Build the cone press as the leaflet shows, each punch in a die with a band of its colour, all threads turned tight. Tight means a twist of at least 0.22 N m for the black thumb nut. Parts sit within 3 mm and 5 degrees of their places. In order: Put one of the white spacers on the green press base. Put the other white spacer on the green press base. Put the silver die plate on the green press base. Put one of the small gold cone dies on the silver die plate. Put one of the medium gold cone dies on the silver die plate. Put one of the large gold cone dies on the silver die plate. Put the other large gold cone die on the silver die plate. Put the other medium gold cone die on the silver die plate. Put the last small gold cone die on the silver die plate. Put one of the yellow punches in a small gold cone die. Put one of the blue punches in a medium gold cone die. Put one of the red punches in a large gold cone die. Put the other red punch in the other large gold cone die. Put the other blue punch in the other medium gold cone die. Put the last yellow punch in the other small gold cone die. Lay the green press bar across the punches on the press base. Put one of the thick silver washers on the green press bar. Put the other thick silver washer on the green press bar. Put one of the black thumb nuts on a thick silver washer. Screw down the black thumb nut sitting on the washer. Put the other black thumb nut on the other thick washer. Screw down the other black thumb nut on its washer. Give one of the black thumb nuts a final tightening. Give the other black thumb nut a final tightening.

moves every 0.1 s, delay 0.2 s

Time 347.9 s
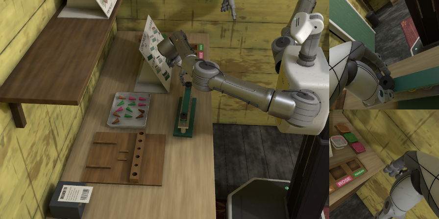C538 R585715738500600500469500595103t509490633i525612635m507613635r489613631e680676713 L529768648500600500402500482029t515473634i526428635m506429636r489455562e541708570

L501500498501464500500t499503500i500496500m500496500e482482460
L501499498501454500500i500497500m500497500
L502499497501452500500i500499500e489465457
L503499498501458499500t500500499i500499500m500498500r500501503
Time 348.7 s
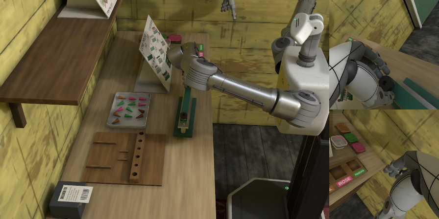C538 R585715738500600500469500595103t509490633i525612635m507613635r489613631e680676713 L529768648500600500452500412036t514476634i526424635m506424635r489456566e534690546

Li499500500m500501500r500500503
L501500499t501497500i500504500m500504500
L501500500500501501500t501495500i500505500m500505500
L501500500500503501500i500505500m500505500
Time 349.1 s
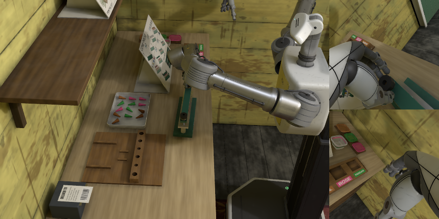C538 R585715738500600500469500595103t509490633i525612635m507613635r489613631e680676713 L529768648500600500453500412036t514475634i526424635m506423635r489456571e534690546

L501501499500504500500t500501500i500505500m500505500
L501501499500512500500i500505500m500505500e499514508
L501500499500522500500t500497499i500501499m500501499
L500501498499533500500t501490498i499503499m500503498r500500498e503531527
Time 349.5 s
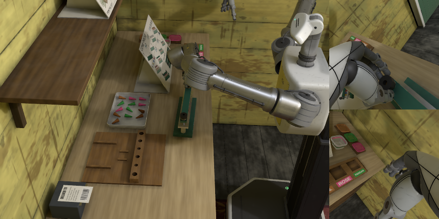C538 R585715738500600500469500595103t509490633i525612635m507613635r489613631e680676713 L529768648500600500450500413028t515473634i526429636m506429636r489456572e534692547

L500501498499542500500t501484497i499505498m500505497r500500497
L501500499500543500500t501486497i499508498m500507497r500500497e517525547
L501500499500538500500t501487497r500500497
L502501499499525500500t501488497r500500497
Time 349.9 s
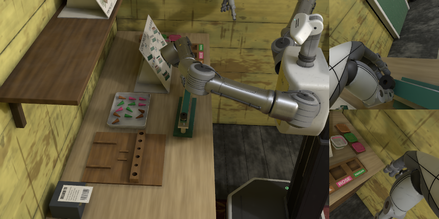C538 R585715738500600500469500595103t509490633i525612635m507613635r489613631e680677713 L529768648500600500417500444026t515471634i526429635m506429635r489456570e535703556

L502500499499511500500t500488497r500500497
Lt501487497r500499497
Lt501487497r500499497
Lt501487497r500499497
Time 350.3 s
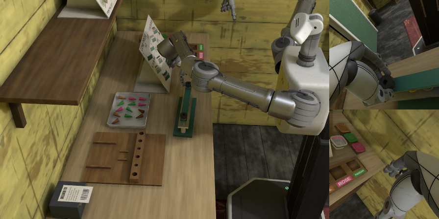C538 R585715738500600500469500595103t509490633i525612635m507613635r489613631e680676713 L529768648501600500402501479025t515471634i526430635m506430635r489456566e540708569

Lt500487497m500506498r500499497
Lt500487497r500499497
L501499498t500487497
Lt500487497r500499499
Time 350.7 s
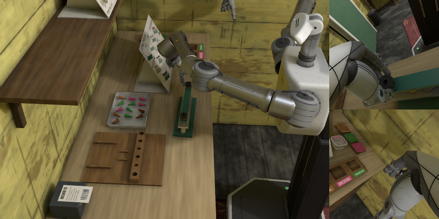C538 R585715738500600500469500595103t509490633i525612635m507613635r489613631e680676713 L529768648500600500402500479025t515471634i526430635m506430635r489455563e541708569

Lt500487497
Lt500487497
Lt500487497
Lt500491498i499505499m500505499
L501500498500501500500t500497500i500502500m500501500
L501500498500502500500t500501500i500499500m500499500
hold
L501500499500497501500t500501500i500499500
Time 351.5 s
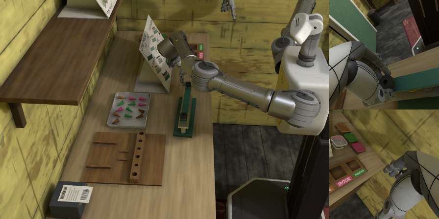C538 R585715738500600500469500595103t509490633i525612635m507613635r489613631e680676713 L529768648500600500402500479026t515472634i526429636m506429636r489454561e541708569

L501500498500487500500t500501500i500499500m500499500e494493486
L501500498501476500500t499503500i500497500m500496500
L501500498501466500500m500497500
L502500498501459500500t500501500i500497500m500497500r500501502e485477459
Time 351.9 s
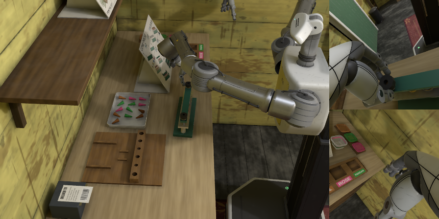C538 R585715738500600500469500595103t509490633i525612635m507613635r489613631e680676713 L529768648500600499405500468030t515473634i527427636m506428636r489454561e538706563

L502500498501456500500i499498500r500501505
L502499498501457500500r500503507e499458472
L503500498501463500500r500502507
L502500499501471500500r500501505
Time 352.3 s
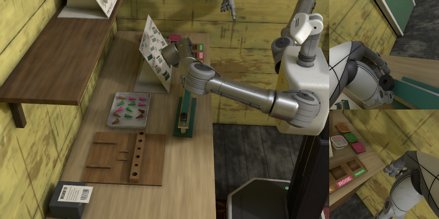C538 R585715738500600500469500595103t509490633i525612635m507613635r489613631e680676713 L529768648499600499433499426035t514475634i526424636m506424636r489455563e534698550

L502500499501483500500r500500504
hold
hold
hold
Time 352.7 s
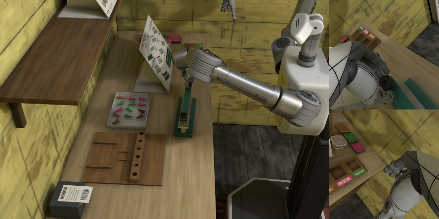C538 R585715738500600500469500595103t509490633i525612635m507613635r489613631e680676713 L530767648500600499470499405035t514475634i526423636m506424636r489456571e537682547

hold
L501500499i500501500m501501500
L501501500500501500500t501496500i500505500m501504500
L500501500501502500500t501495500i500506500m500506500
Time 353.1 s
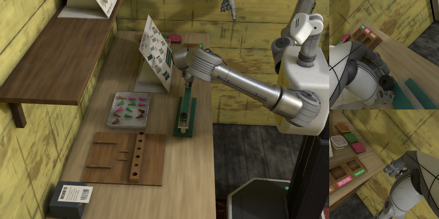C538 R585715738500600500469500595103t509490633i525612635m507613635r489613631e680676713 L529768648500600500470500405035t514475634i526423636m506424636r489456571e537682546

L500501500501503500500i500506500m500506500
L500500499500506500500t500501500i500506500m500506500
L501500499500513500500t500494499i500504499m500503499e494521502
L501501499500520500500t502481495i499509497m499508496r500500497
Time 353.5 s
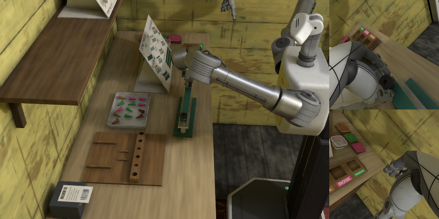C538 R585715738500600500469500595103t509490633i525612635m507613635r489613631e680676713 L529768648500600500466500406028t515473634i526429636m507429636r489456571e536684546

L501501498500528500500t503469490i498514495m499513494
L501500499500532500500t504467487i498516494m499514493r500500497e499535521
L502500499500530499500t503467488i497517494m500515494r500500497
L502500499500525500500t503469488i497518494r500500497
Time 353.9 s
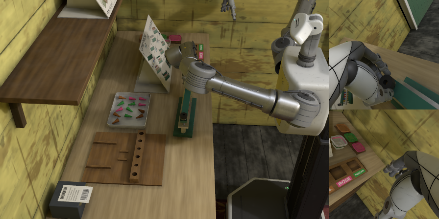C538 R585715738500600500469500595103t509490633i525612635m507613635r489613631e680677713 L529768648500600500438500422024t515470634i526429636m506431635r489456569e533696547

L502500499500515500500t503469488m500515494r500500497
Lt503468488r500499497
Lt503468488r500499497
Lt503468488r500499497
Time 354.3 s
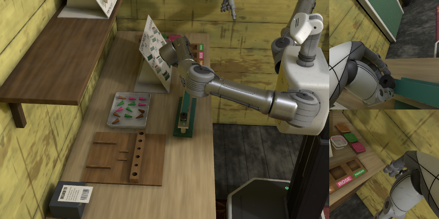C538 R585715738500600500469500595103t509490633i525612635m507613635r489613631e680676713 L529768648501600501417501444023t515470634i526430635m507431635r489456565e534705556

Lt502475492i498514496m500511495
L502500499500501501500t501491498i499505499m500504499r500500501
Lt500501500i500499500m500499500
hold
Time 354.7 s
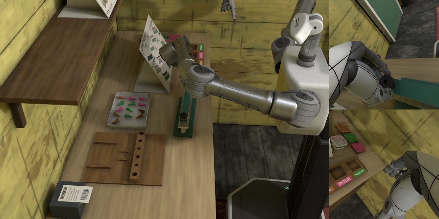C538 R585715738500600500469500595103t509490633i525612635m507613635r489613631e680676713 L529768648500600501417501444024t515470634i526430636m507431635r489455562e535705556

L501500499500498500500i500499500m500499500
L501500499500487500500t500500499i500499500m500499500e498490491
L501501498500473500500t500502500i500497500m500497500
L502500498500461500500t499504500i500495500m500494500r500501503e498463474
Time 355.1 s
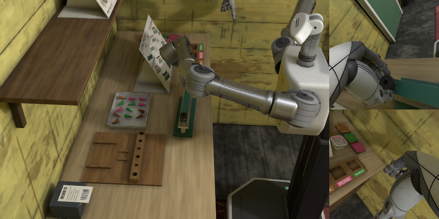C538 R585715738500600500469500595103t509490633i525612635m507613635r489613631e680676713 L529768648500600500421500439028t515473634i526428636m507429636r489455564e534703554

L502500498500455500500r500501505
L502499499501458500500t500501500r500501506e517438497
L502500499501466500500
L501499499501479500500t500499500r500500503
